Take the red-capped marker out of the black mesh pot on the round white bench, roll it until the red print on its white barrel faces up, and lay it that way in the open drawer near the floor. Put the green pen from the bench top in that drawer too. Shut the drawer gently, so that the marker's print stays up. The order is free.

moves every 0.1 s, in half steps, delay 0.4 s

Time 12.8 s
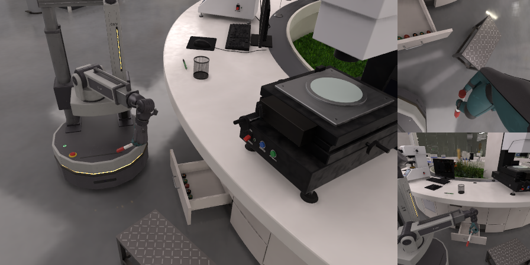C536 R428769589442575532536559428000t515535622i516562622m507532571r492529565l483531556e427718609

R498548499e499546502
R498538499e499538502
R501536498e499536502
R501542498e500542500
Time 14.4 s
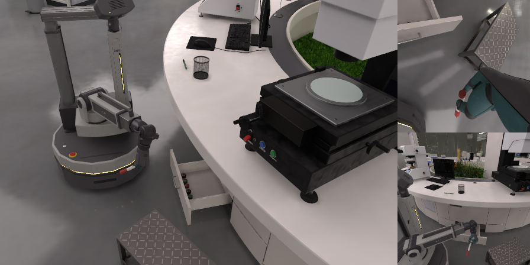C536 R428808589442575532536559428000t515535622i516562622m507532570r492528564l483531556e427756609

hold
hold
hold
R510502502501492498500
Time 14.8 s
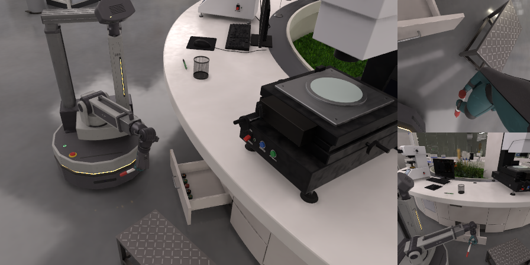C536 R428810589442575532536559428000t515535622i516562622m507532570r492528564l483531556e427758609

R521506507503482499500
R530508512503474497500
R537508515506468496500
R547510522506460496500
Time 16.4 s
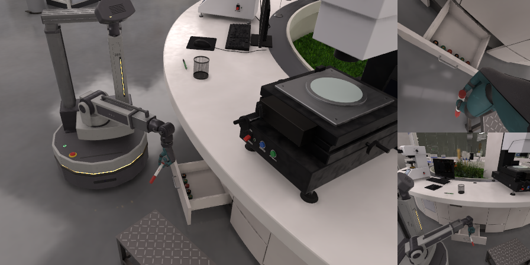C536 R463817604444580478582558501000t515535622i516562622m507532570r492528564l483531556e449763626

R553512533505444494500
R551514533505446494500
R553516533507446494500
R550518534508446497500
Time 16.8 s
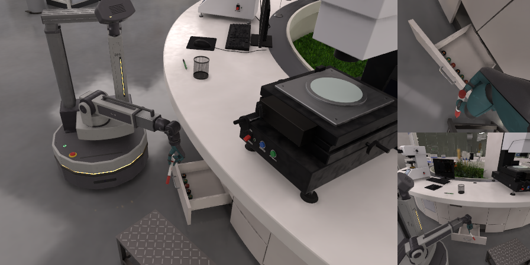C536 R476820611461583460576554536000t515535622i516562622m507532570r492528564l483531556e456765630

R547522533510448498500
R541524530509452500500
R536526528511458501500
R529522522510464502500t500511496
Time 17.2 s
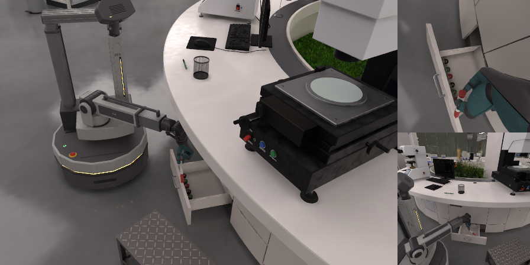C536 R488824618482586452557549566000t516535622i516562622m507532570r492528564l483531556e463768633

R522518519508470502500
R517514515506476501500
R513512510506482501500
R507506503
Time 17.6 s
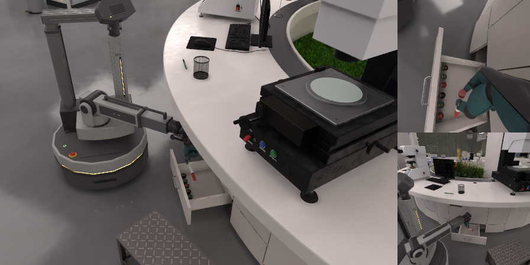C536 R498829626499589455527543586000t516535622i516562622m507532570r492528564l483531556e472772634

hold
hold
R502504505505492498500
R506512511511484496500
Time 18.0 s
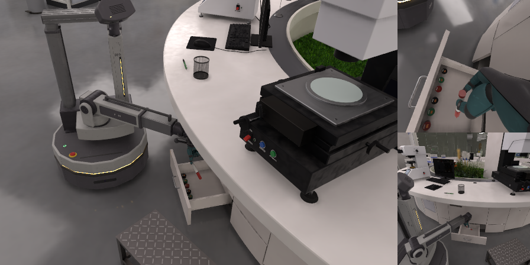C536 R501832629505591459515540590000t515535622i516562622m507532570r492528564l483531556e476775633

R509520518518478495500
R511526523523472493500
R515532529527466490500
R517536534529462489500
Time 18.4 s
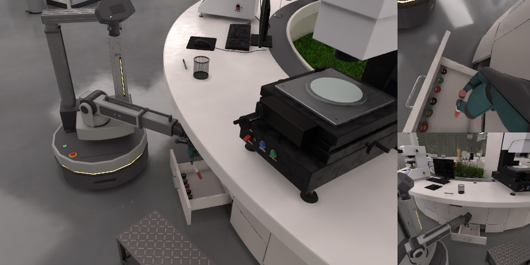C536 R502833630507592461511538592000t515535622i516562622m507532570r492528564l483531556e476776633

R521542536532460488500
R526546534530460487500
R540550532524472491500
R555550530516488494500
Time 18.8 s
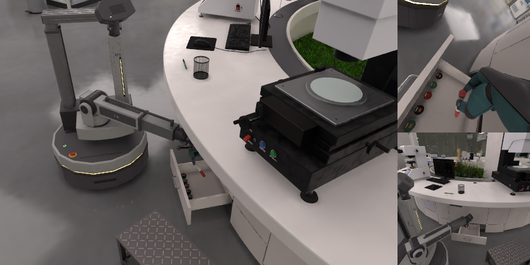C536 R505839636519596481492521597000t515535622i516562622m507532570r492528564l483531556e480784629

R544552520510496498500
R520556509
R500548500
R486540496499502502500
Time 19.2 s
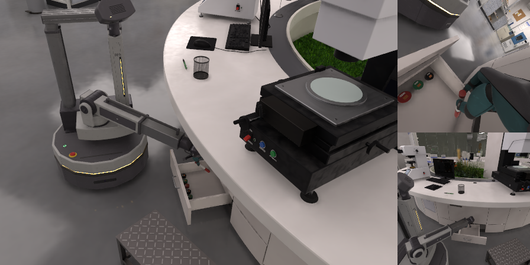C536 R513850645527596505469504595000t515535622i516562622m507532570r492528564l483531556e490797627

R477538492497502507500
R471540491495502511500
R473544492496502514500
R477546494495502515500
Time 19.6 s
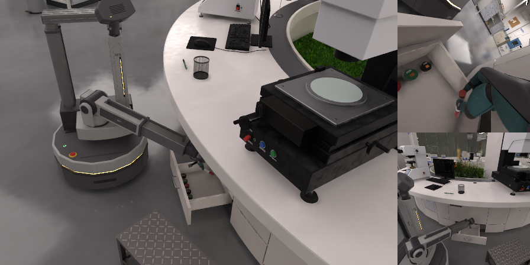C536 R517861646528596508468501595000t515535622i516562622m507532570r492528564l483531556e493807627

R483548494495502515500
R488546497496500514500
R495538497497500512500
R498528499496502509500
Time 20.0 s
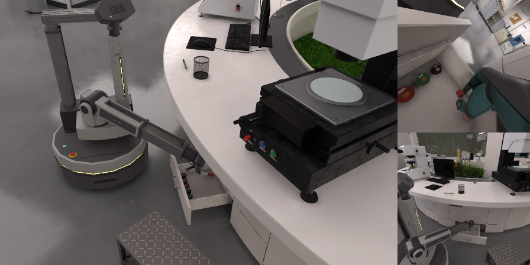C536 R511870645519598505470501595000t515535622i516562622m507532570r492528564l483531556e491815627

R500514500
hold
Rt502510497
hold
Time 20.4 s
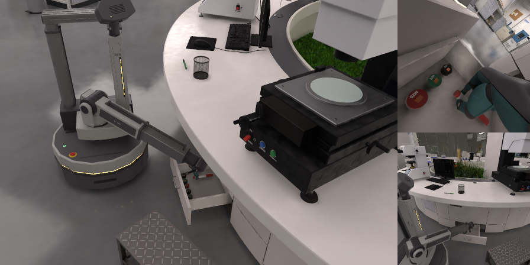C536 R508880644510600502470501595000t515535622i516562622m507532570r492528564l483531556e494822627

Rt502507498i501492498
Rt500503499i500497499r500500499
Rt500499500i500501500r500500501l501500500
Rr499500500l500500499
R500498500r500500499l499500500
R500482500t500499500i501500500r500500499l500500501
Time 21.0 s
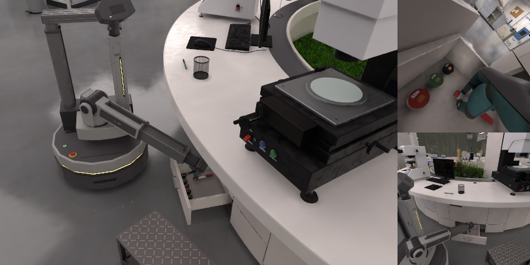C536 R508880644509600500471502596000t515535621i516563622m507532570r492528564l483531556e494822627

R498460499t500498500i500501500l500500501
R493438497t500493500i499506500m500500502r500500501l501500502
R485426495t500495500i499504500m500500503r500500503l500500502
R473416492t500492500i499507500m500502506r500500505l500500507
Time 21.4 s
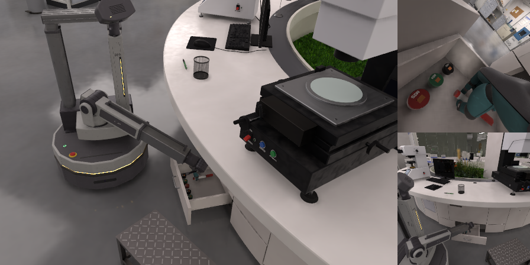C536 R508879644509600500471502596000t514534621i516564622m507532570r492528565l483531556e494821627

R463412489i500505501m500501506r499502509l500499507
R462418487t501493501i500508501m499503511l500500506
R466430488l500500505
R473446492t501494501i500506500m499502507r500501504l500502507
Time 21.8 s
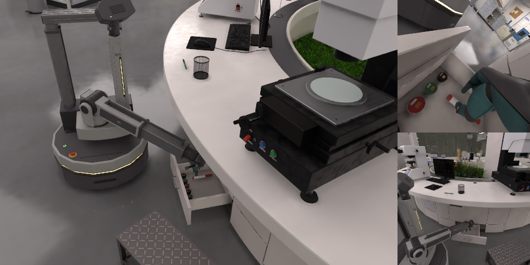C536 R505864643509600500471502596008t514528621i515569622m507533574r492528568l483531559e490808627

R481460493t500492500i500508500m500501503r500501503
R489478495t500490500i500510499m500501502
R496492498t500489500i500510499l500501502
hold
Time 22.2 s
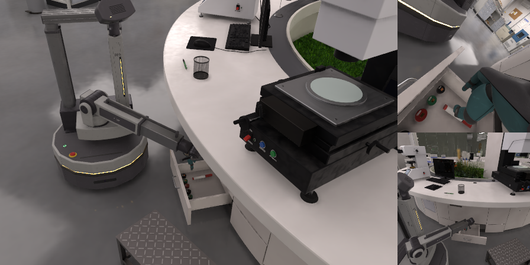C536 R498849641509600500471502596020t515521622i515578623m506535584r491530576l482531567e483794625

Ri500502500m500500501
Ri500499500
Ri500498500
R500500500
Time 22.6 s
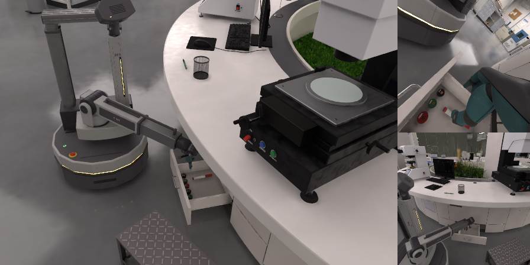C536 R496846640509600500471502596038t515509622i515589622m506536586r491531578l482532570e481792625

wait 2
R500500500
Rt500499500i500502500
Rt500493500i500508499
R500498500t500487500i500513497
Rt500485500i500513497
Rt500489499
hold
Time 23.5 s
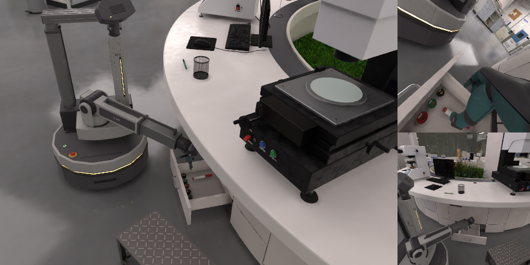C536 R496846640509600501471502596045t515504623i515592622m506536587r491531578l482532570e482792625

hold
Rt500499500i500501500
R498496499t500503500i500499500
R497480497503502499500t500506500i500495501
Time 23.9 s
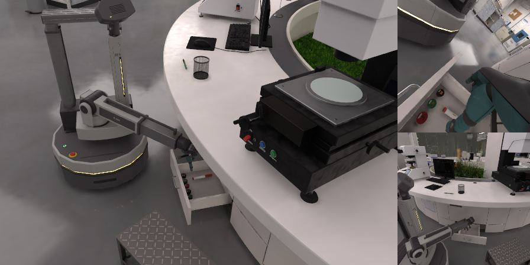C536 R496846640509600501471502596063t515491622i515603619m506536587r491531578l482532570e482792625

R494460493503504497500t500510500i500492502
R489438486506510492500t500510500i500491503
R481422478509518486500t500510497i500491500
R470406469513526482500t500511490i500490493
R462394463516530479500t500510487i500489487
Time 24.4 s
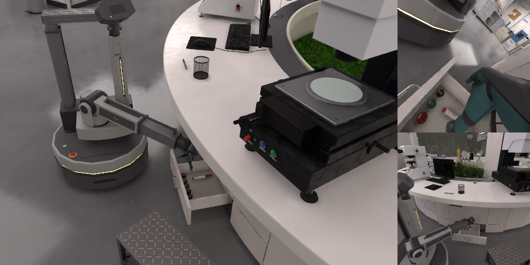C536 R496843640509600502471501596058t515495622i515600619m506536587r491531578l482532570e480788624

R458386458518534475500t501509488i501489485
R454382457519536473500t501509492i501490490
R450380455519534473500t501510495i501490496
R449382454517534473500t501510497i501490499
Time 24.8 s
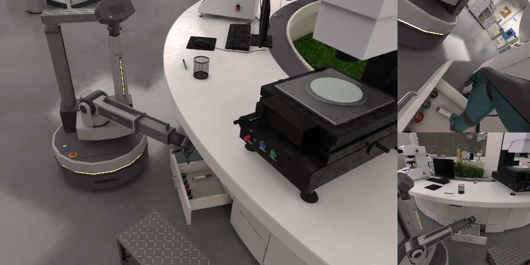C536 R491822634523597507489495599035t516511613i515585615m506536587r491531578l482532570e465774616

R449384454515534472500t501504498i501494499
R448384456516534470500t501503499i501496500
R447384458516532470500t500503500i500498500
R445384461513532471500
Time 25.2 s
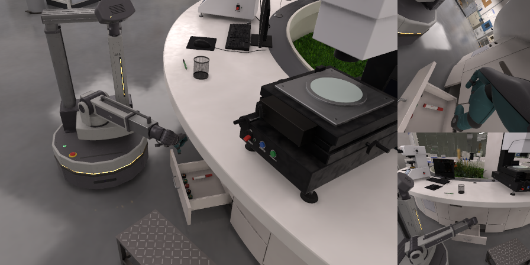C536 R481796625544589511512482598017t517522605i517572606m506536587r491531578l482532570e441758607

R444384463513532471500t499501499i500497499m500500499r500500499l501500500
R446382464515532472500t500500499i500499500m500501500l500500501
R446382468519532473500i500499499
R446380473521532474500t501501500i500501500m500500501
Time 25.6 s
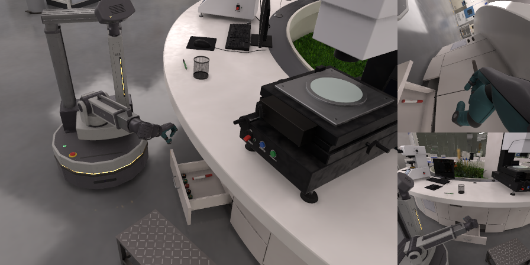C536 R472774617562578508528469591012t517526604i518569606m506536587r491531578l482532570e418745604

R449378481524530476500
R452374489531526477500
R459374499533518480500
R468372512536512484500
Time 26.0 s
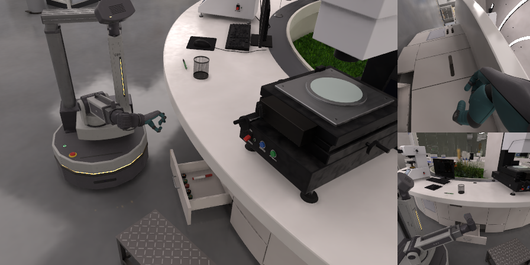C536 R461748610576565500541452578011t517526604i518567605m506537587r491532578l482532570e399734605

R483374527539502492500
R497378545538492498500
R514384560538482504500
R528396573534474512500
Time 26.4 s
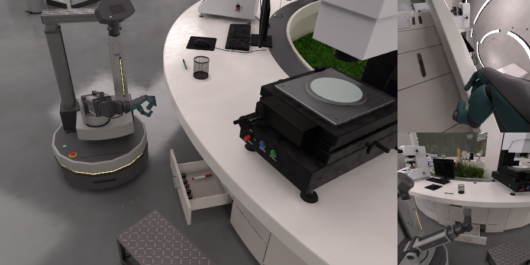C536 R452721608584554499544431557010t518527604i518568605m506536587r491532578l482532570e388721609

R545414585530468521500
R558432593525464527500
R570450601518462533500
R576468606511464538500
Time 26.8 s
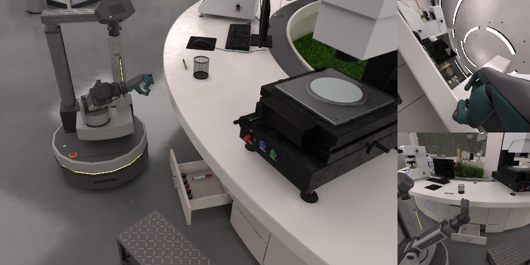C536 R452695620582553520543419540010t518527604i518568605m506536587r491532578l482532570e393703613

R579484610505470542500
R578496611499474546500
R573508613491482549500
R568518611481492551500
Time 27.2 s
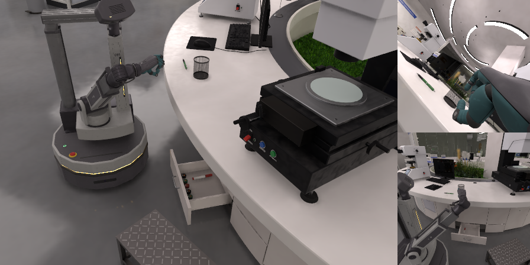C536 R464683642560565547551424540010t518527604i518568605m506536587r491532578l482532570e414687619

R554526602474502547500
R541528587469508543500
R525526569466512535500
R516524551468516527500
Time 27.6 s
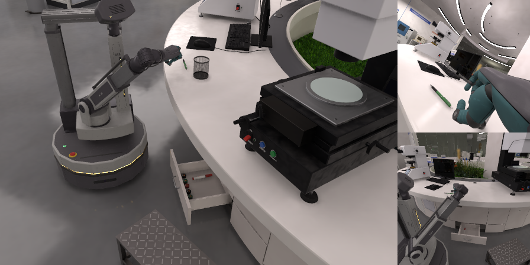C536 R479684667525582551567447552010t518527604i518568605m506536587r491532578l482532570e438674636

R507520536472516518500
R503514526476514513500
R501512518482510509500
R498512510489508506500
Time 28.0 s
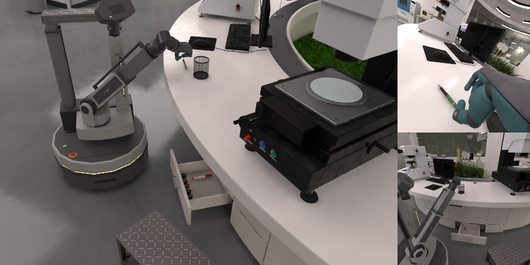C536 R486691684501596529581482555010t518527604i518568605m506536587r491532578l482532570e449666658

R498508504
hold
R499500497500500500500
hold
